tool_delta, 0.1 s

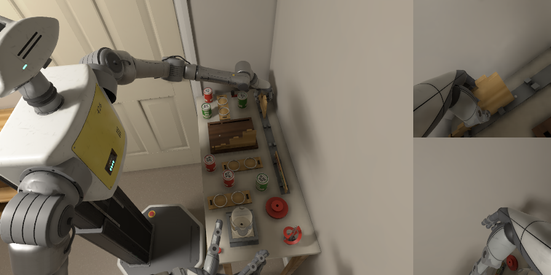R 12 628 165, 54 -1 84, 78 38 -49, 104, tips 9 -10 133, 25 112 135, 7 113 135, -11 113 131. L 194 1022 987, -1 100 0, -100 -1 -5, 25, tips 15 -30 134, 25 -71 136, 6 -71 135, -11 -72 131. Base. Camera 1894, -9 80 60, 99 11 0

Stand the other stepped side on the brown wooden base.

R500500500500500500500 L500500500500500500483t502488500i501506500m500507500r500500500 B500500500
